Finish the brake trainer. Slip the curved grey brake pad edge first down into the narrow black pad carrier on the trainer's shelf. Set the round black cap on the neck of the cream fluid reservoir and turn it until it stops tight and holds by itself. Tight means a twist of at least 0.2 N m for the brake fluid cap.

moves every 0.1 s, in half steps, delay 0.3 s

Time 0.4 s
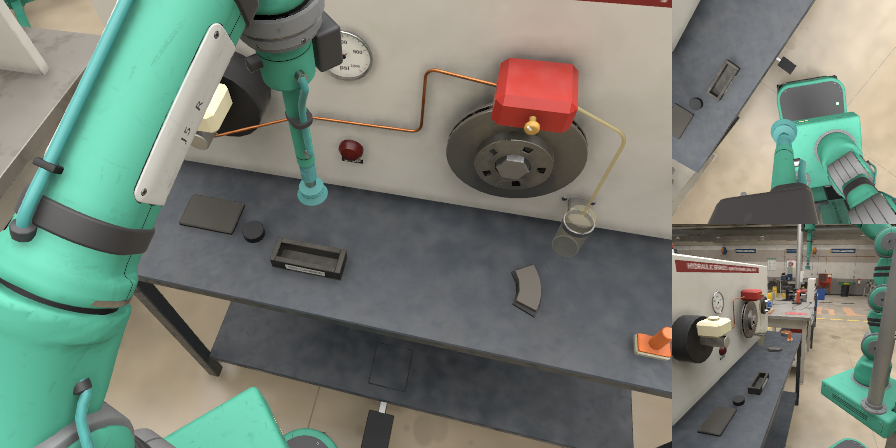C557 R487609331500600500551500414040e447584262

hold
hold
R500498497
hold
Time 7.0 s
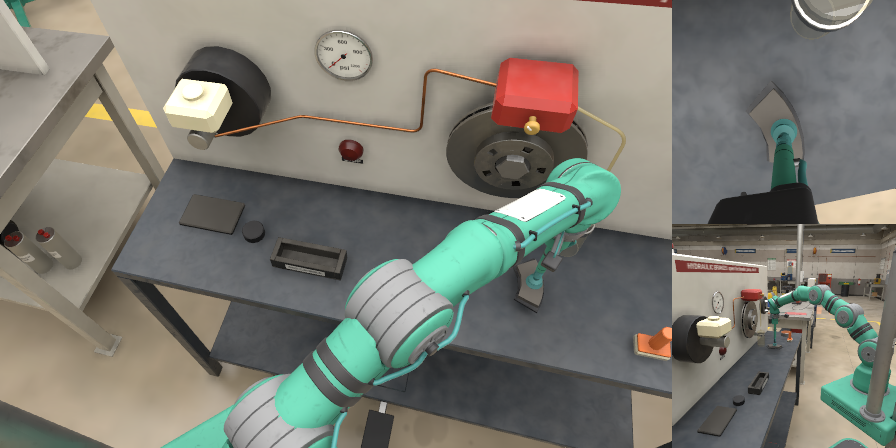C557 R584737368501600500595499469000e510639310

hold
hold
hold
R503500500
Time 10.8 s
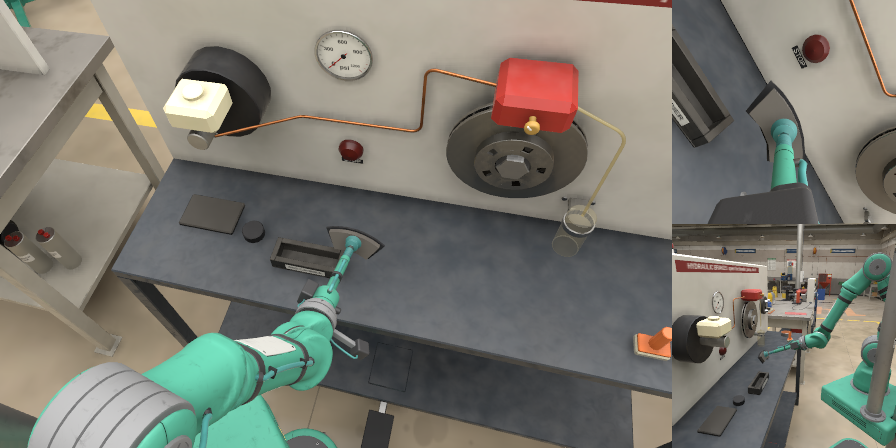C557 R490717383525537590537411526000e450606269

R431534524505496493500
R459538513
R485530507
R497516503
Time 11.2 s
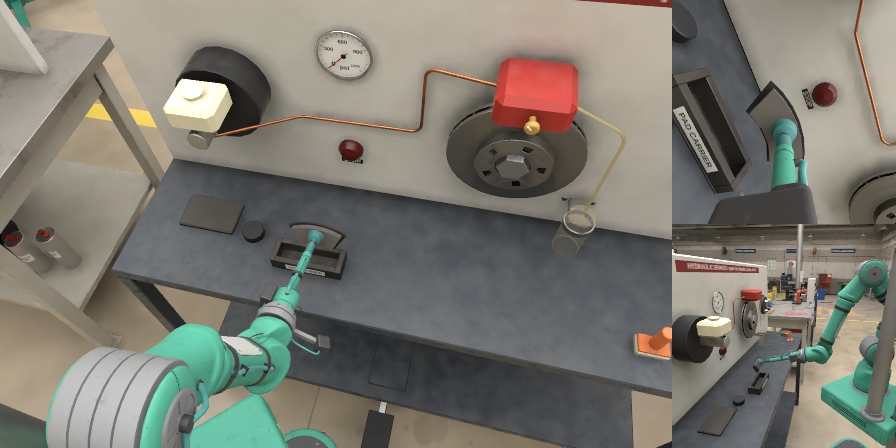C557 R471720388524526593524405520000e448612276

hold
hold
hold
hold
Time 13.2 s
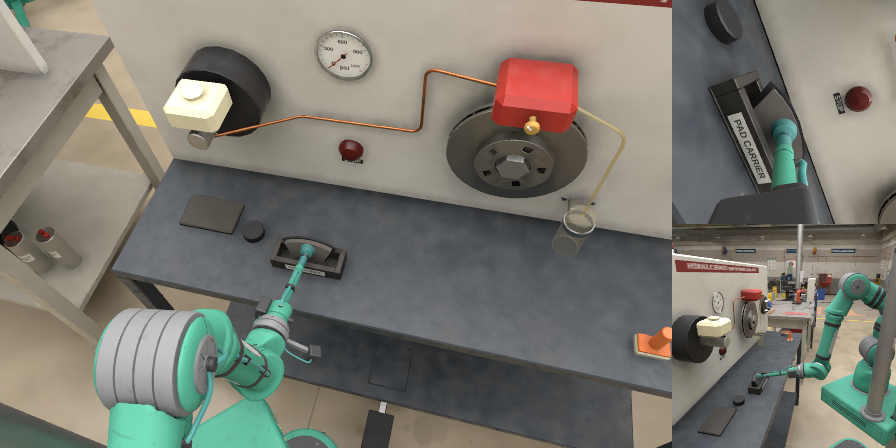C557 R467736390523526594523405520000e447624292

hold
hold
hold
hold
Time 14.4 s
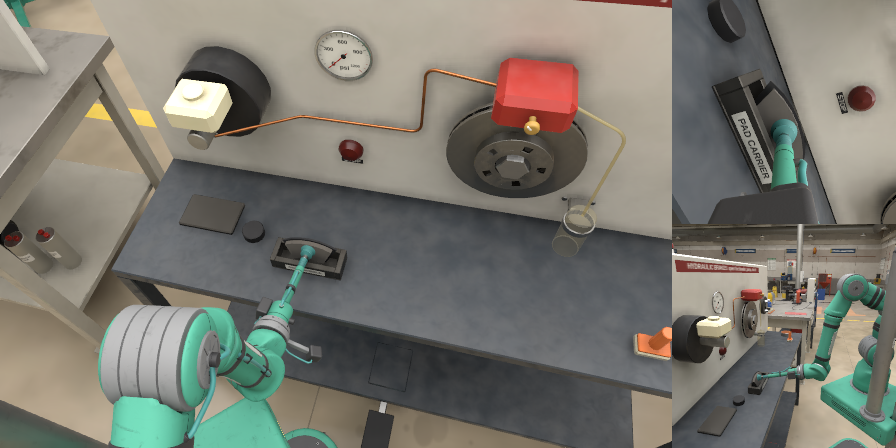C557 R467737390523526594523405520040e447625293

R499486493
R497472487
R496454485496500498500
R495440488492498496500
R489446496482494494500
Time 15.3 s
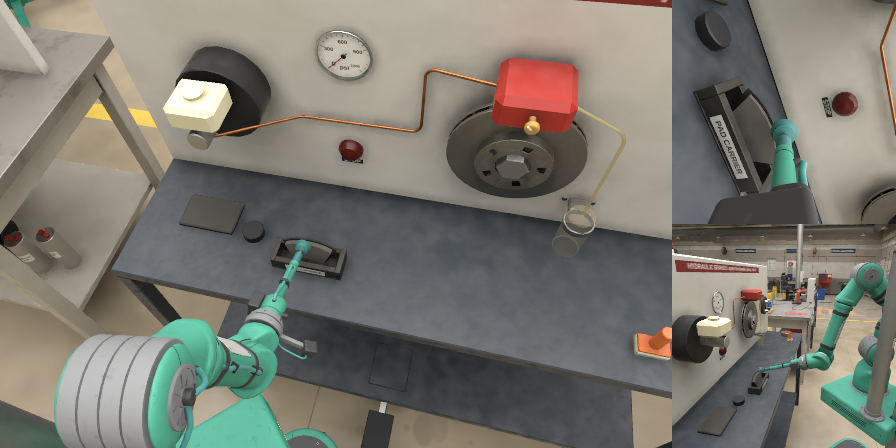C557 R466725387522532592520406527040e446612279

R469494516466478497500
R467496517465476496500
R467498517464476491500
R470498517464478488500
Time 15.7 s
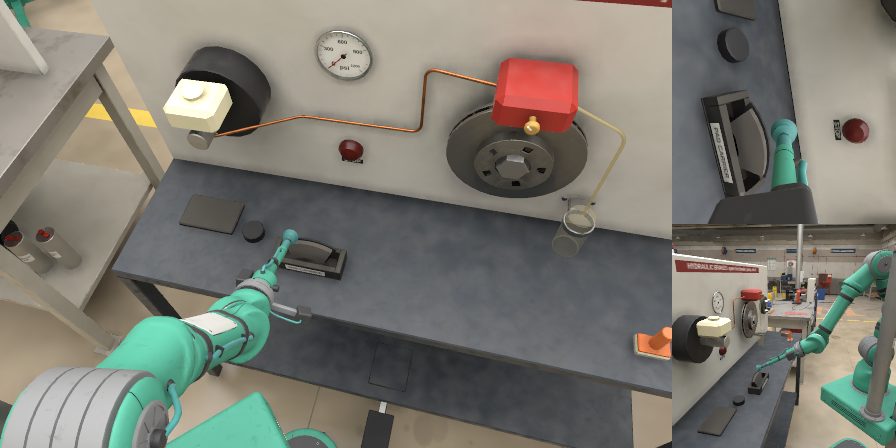C557 R459720390514552584509414551040e446603269

R473500515468480490500
R473500512475482492500
R472498510475482492500
R469498513471480490500
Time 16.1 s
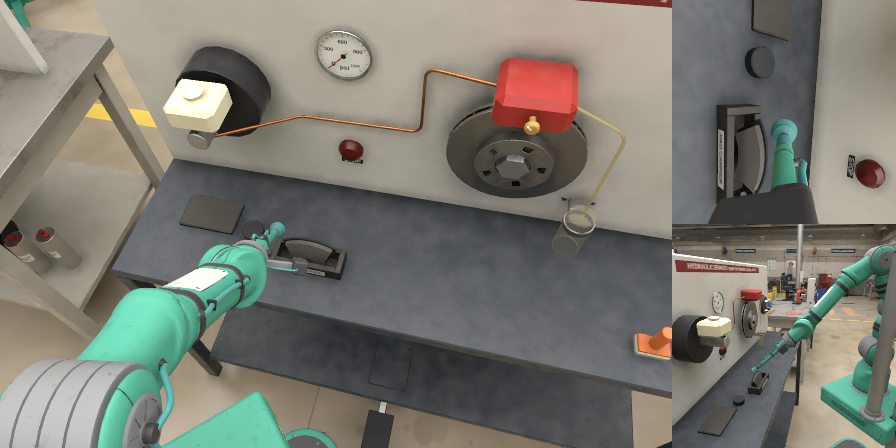C557 R452720394504572569493431572040e446599270

R467500517468476490500
R466502518465472490500
R464506520465472493500
R460520523468474493500
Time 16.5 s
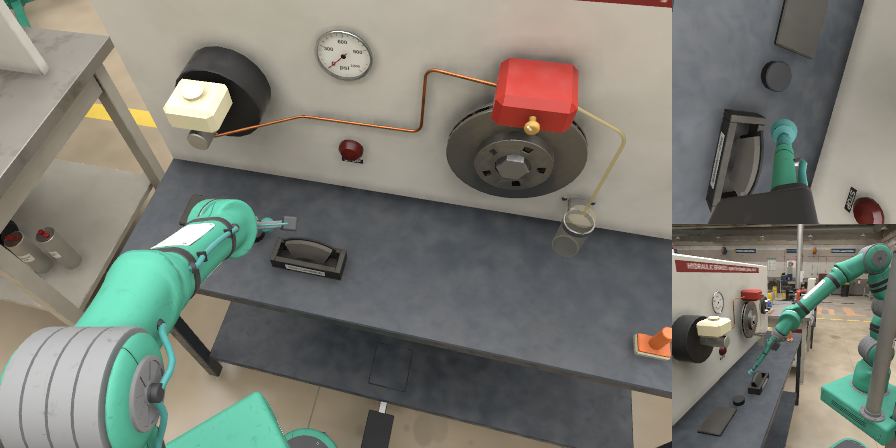C557 R446720397501584554477448582040e445599278

R459532526472478495500
R472536523485488497500
R488532513496496501500
R497516503
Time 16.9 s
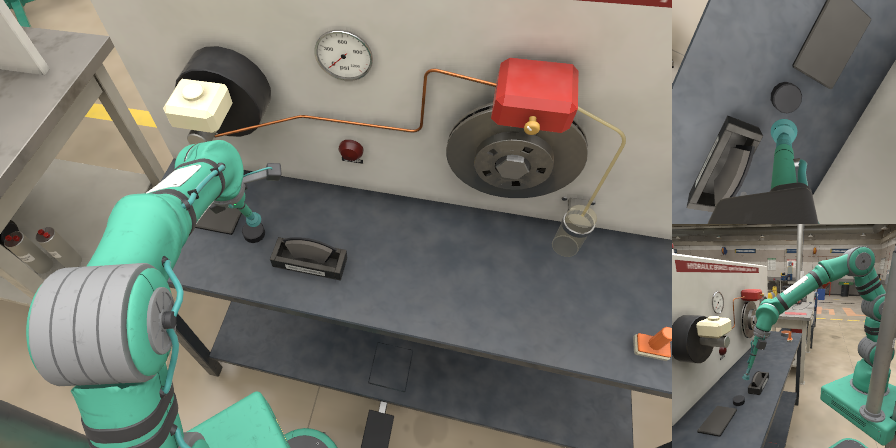C557 R438723402499595530456472586040e443602295

R501504502
R502498499
hold
hold
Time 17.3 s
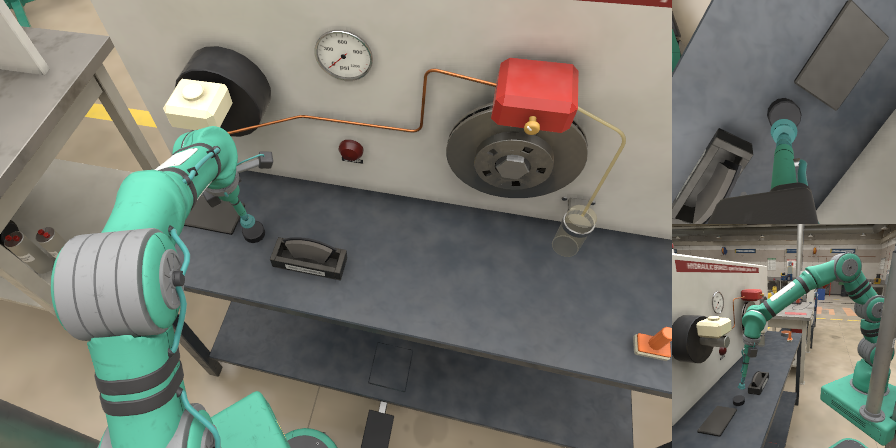C557 R434729405498597522451480585040e441607305

R500500500
R500514503
R500530506
R499544511
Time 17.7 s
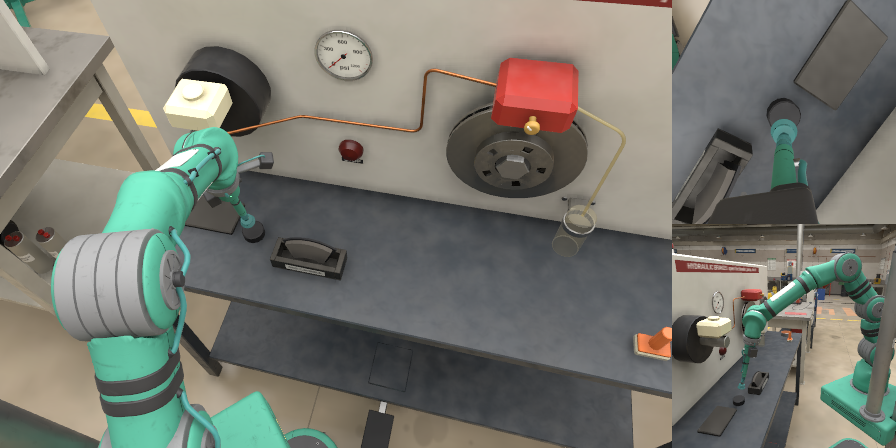C557 R434729405498597523451479585040e441607305

R499550511
R499544508
R499530508
R499524508
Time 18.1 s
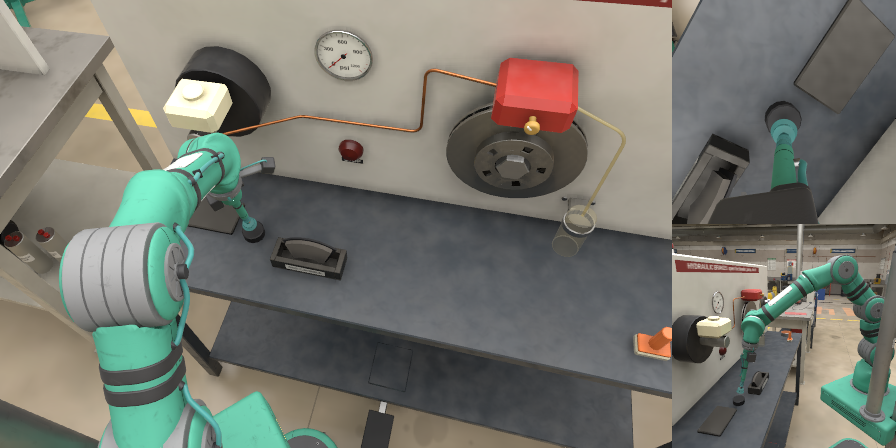C557 R433736407498597523451479585040e441610309

R499520508
R500514503
hold
hold
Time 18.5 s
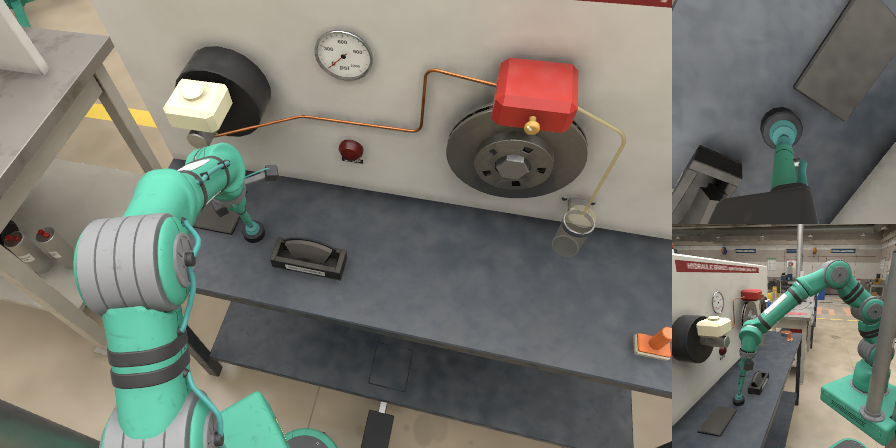C557 R433744410498597523451479585040e441613314

R500502497500500500460
hold
hold
hold
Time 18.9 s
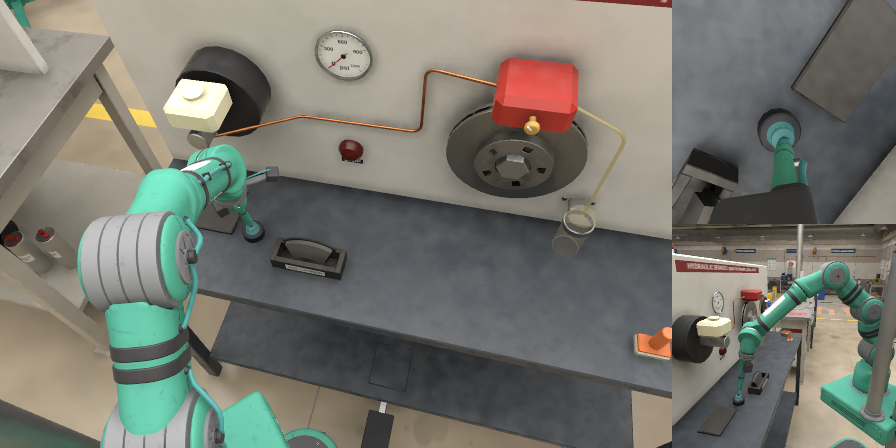C557 R433745411498597523451479585040e441614315

hold
hold
hold
hold
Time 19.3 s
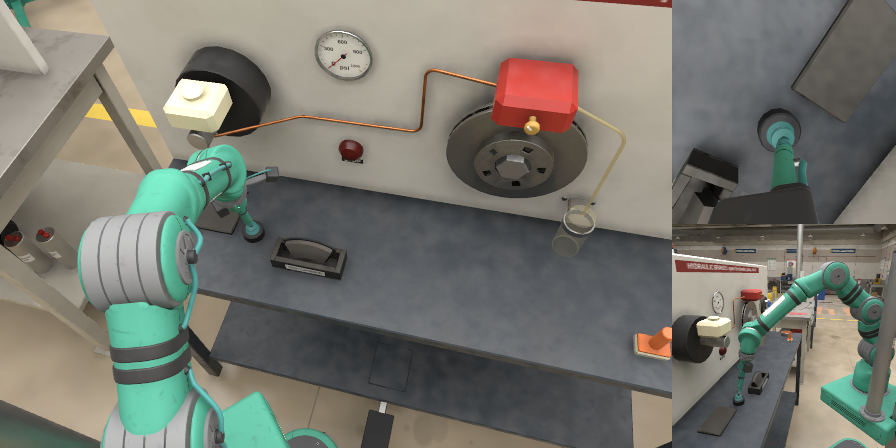C557 R433745410498597523451479585000e441614315

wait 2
R502500499
R503488495
R502472490
R501452486
R500444482
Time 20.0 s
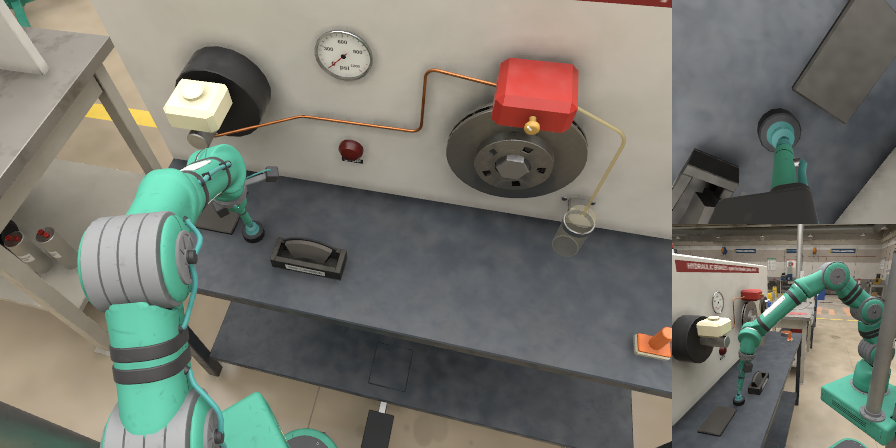C557 R433745410498597522451480585000e440615316

R500452484
R501466492
R500482497
hold
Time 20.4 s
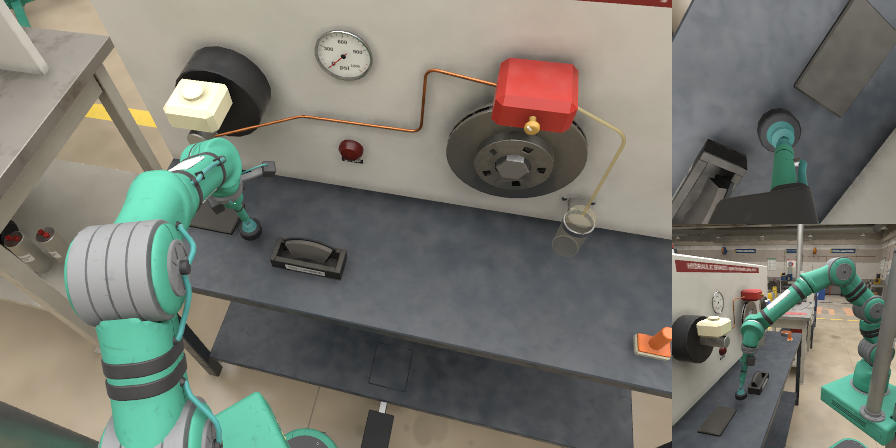C557 R433737407498597523451479585000e441610309

R501500502503500500500
hold
hold
hold
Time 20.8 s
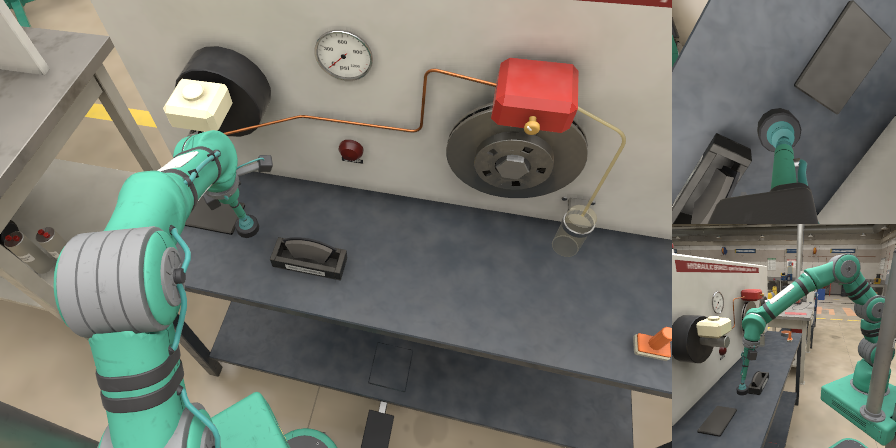C557 R433732406498597522451480585000e441608306

hold
hold
R501500502
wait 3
R499484490503498500500
R496462480
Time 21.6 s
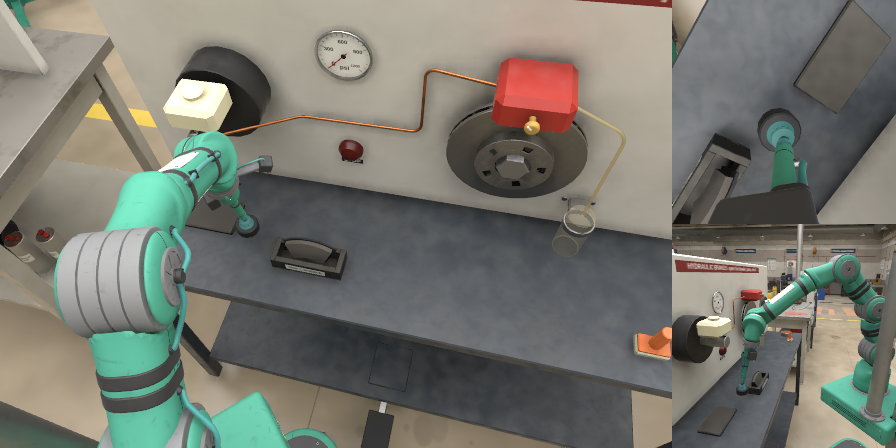C557 R433732406498597523451479585000e441608306

R492438472
R489420468500496500500
R487406472
R486402480498496501500
R487400490
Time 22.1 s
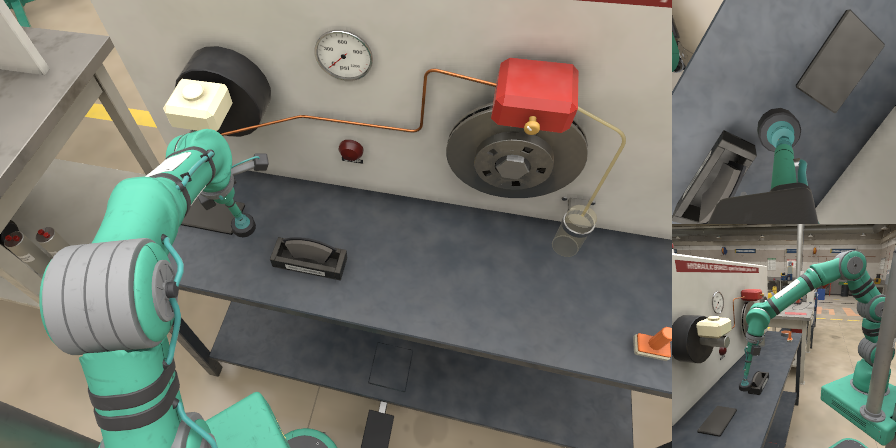C557 R432725402498597524450478584000e441604299

R487398500500498500500
R487398506500496500500
R489400509
R488400510500498500500
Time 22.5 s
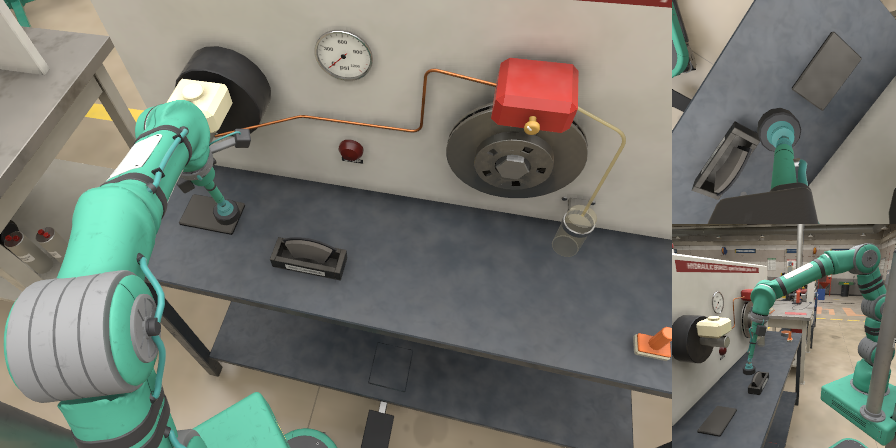C557 R429703397497597524448478583000e441599288

R486398509501498502500
R486398509501498502500
R489398512500496500500
R491400518
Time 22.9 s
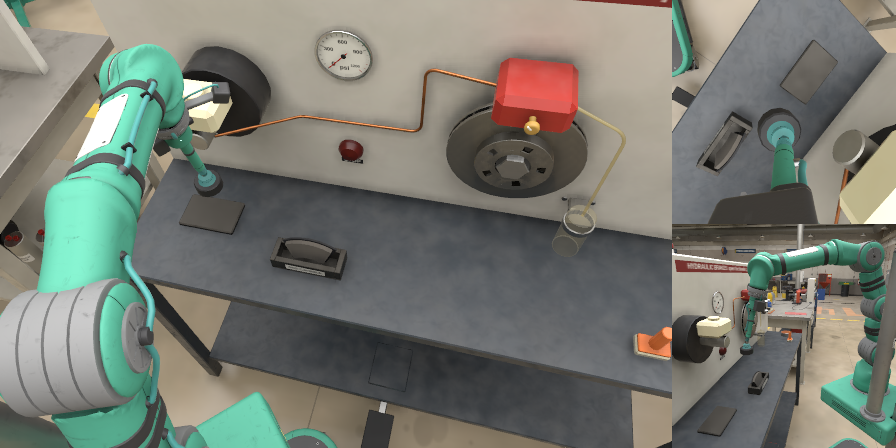C557 R426680398497597523446479582000e441597286

R492404525
R497420539501500502500
R504438554501502502500
R509464555
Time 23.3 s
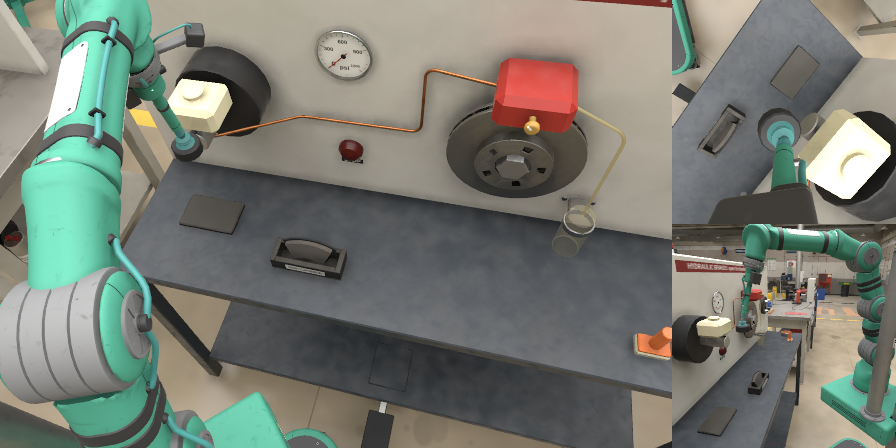C557 R423657401497597523445479581000e440598290

R510486543503502500500
R509496526503502500500
hold
hold
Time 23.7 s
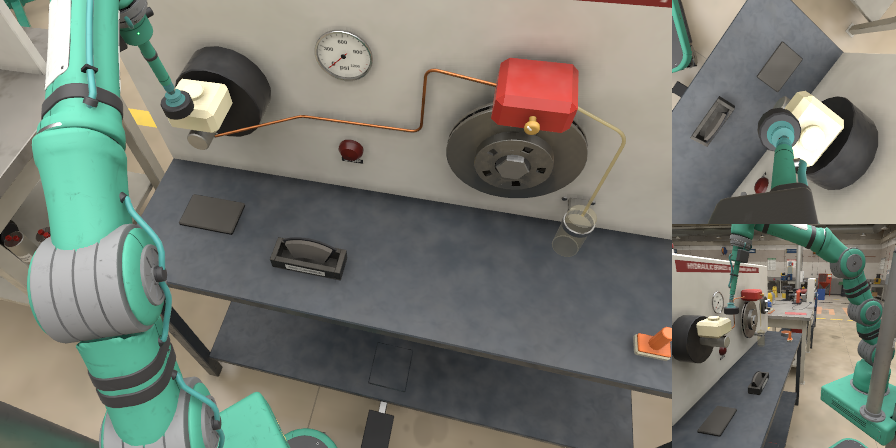C557 R423643411496597522445480581000e438604306

hold
R501500517
R501502536501502502500
R503508547
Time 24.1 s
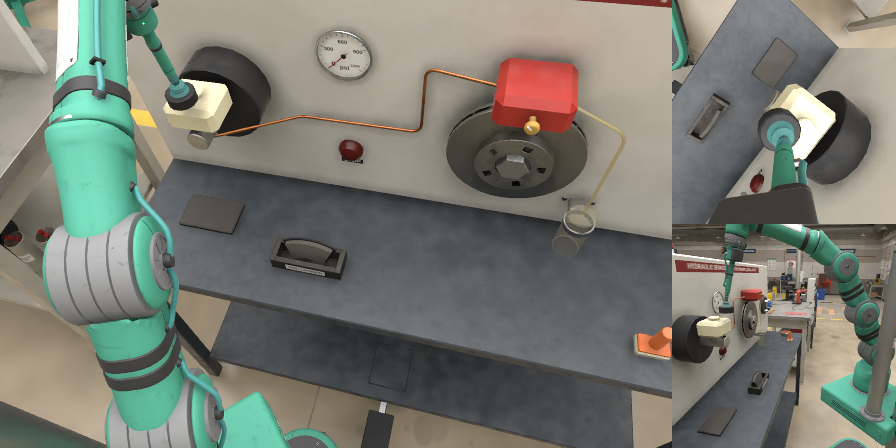C557 R424643414497597523446479582000e438606309

R504506549
R504506536
R502510522
R502508512
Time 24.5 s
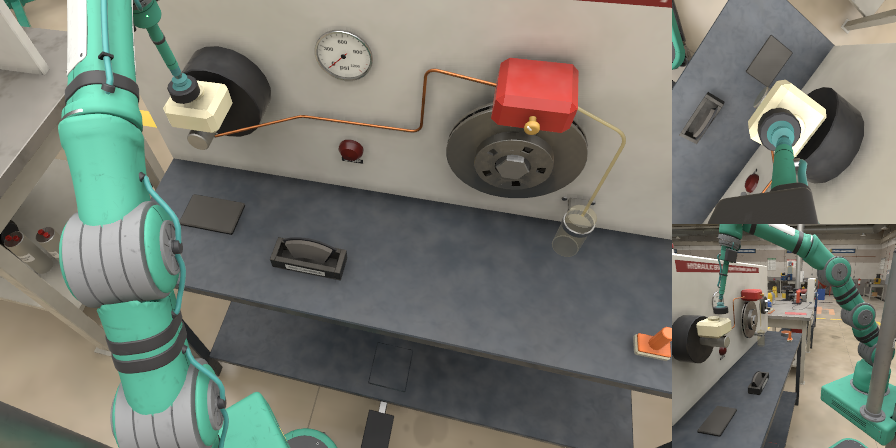C557 R424644420496597522447479582000e437612318

R501508507503502500500
R501504502
hold
hold
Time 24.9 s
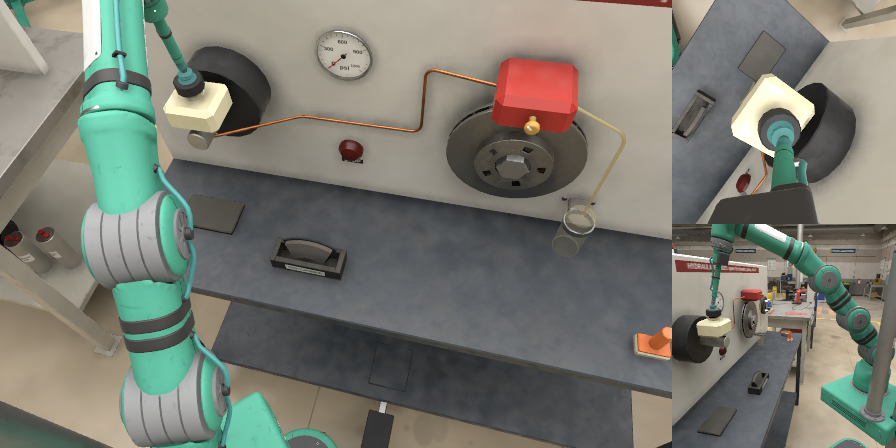C557 R424646425496597522447479582000e437618325

R500504503500524506500
R501508504499548511500
R500510506500564516500
R500512506498572520500
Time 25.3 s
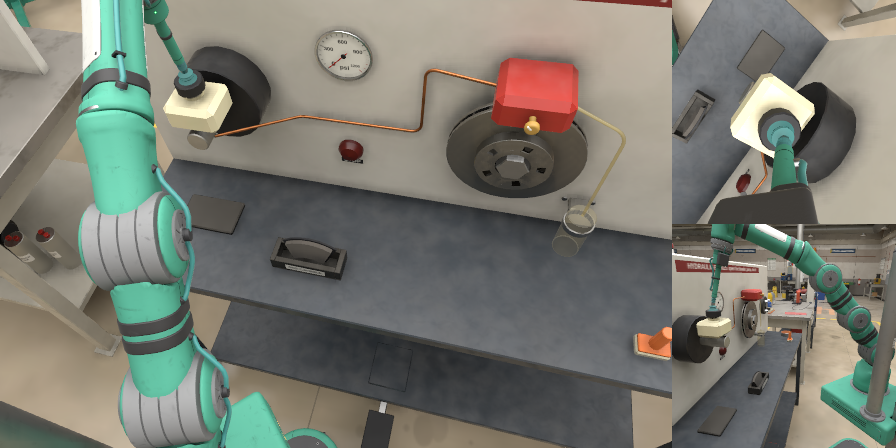C557 R424646426497597523447479582000e437617324

R500514506500576521500
R500516506500578521500
R500516506500578521500
R499518508498578520500
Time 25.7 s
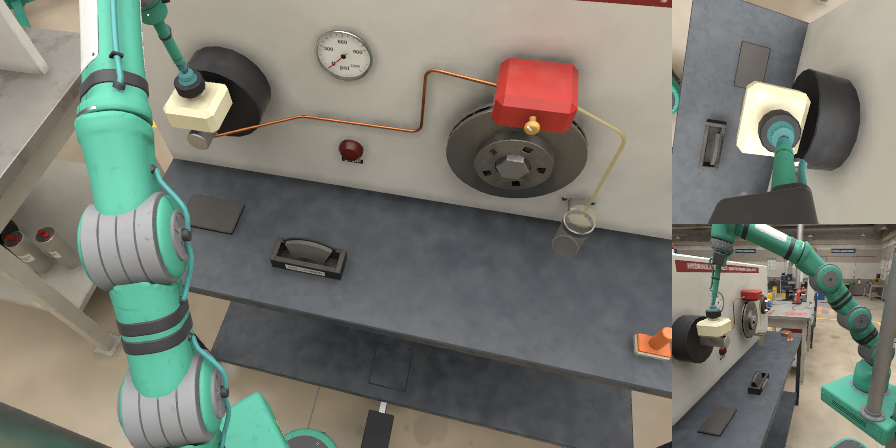C557 R424647425498597523491477597000e437617324

R499520508497576521500
R498522507497576521500
R498522507495578522500
R499524508497578524500
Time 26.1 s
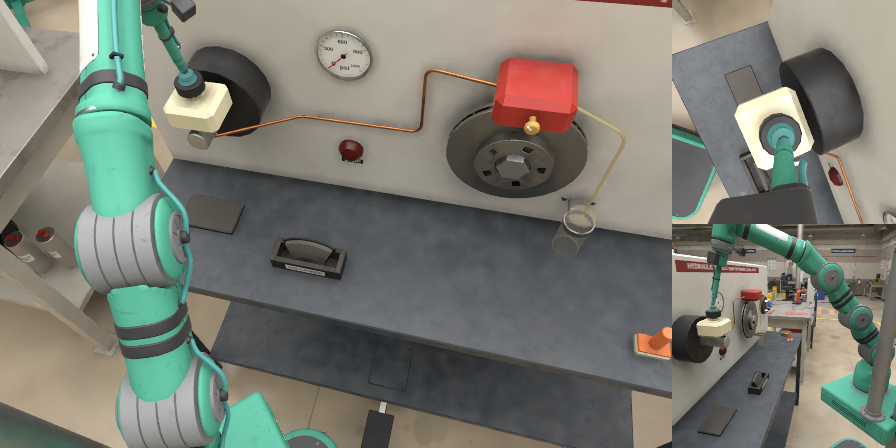C557 R424647426498597524550480584000e437616323

R499524508498578523500
R499524508497578521500
R499524508497576521500
R499524508498576523500
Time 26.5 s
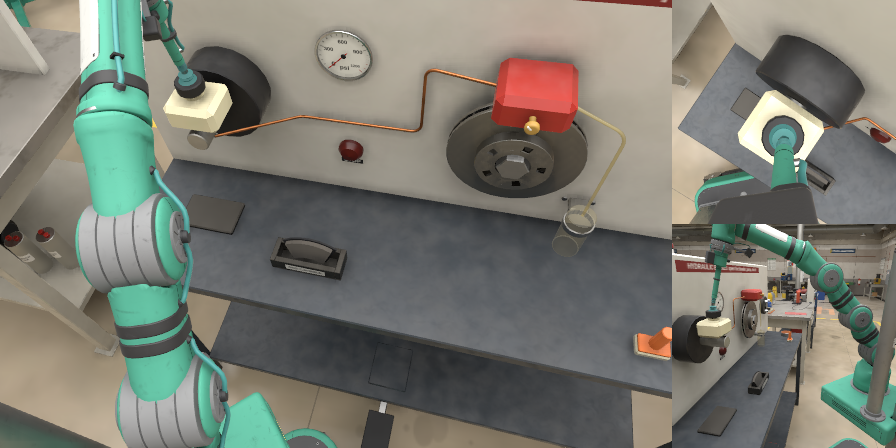C557 R424647426497597524590492542000e437616323

R499524508498578520500
R499522508498578520500
R499522508497578521500
R500522506495578522500
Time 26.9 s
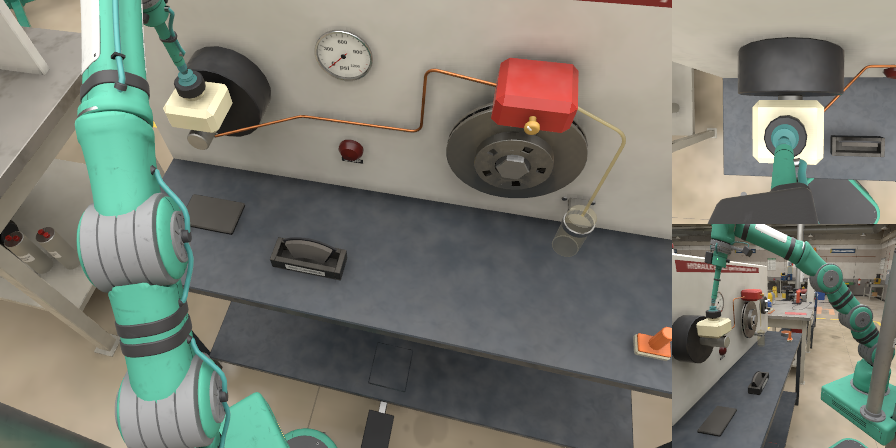C557 R424648426497597523599507485000e437617323

R500522506498576523500
R498522507498576523500
R500520506498578523500
R501520507498578520500
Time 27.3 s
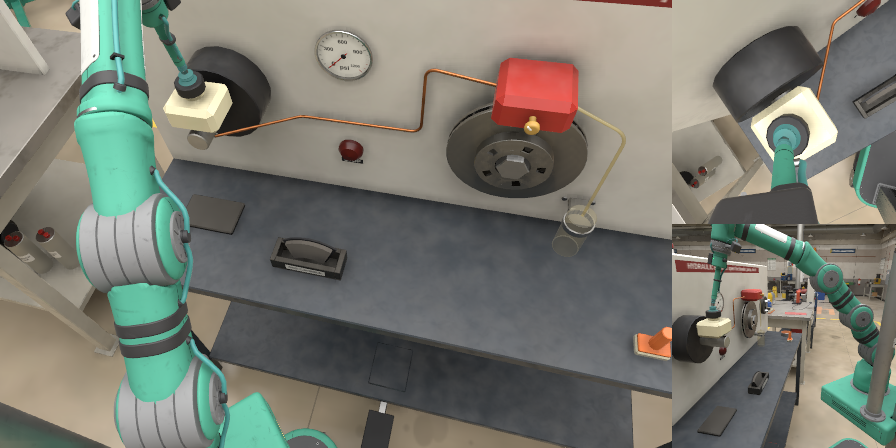C557 R424648426498597523572518432000e437617323

R501520507498578520500
R499520508500578521500
R499520508500578521500
R500520506500576521500
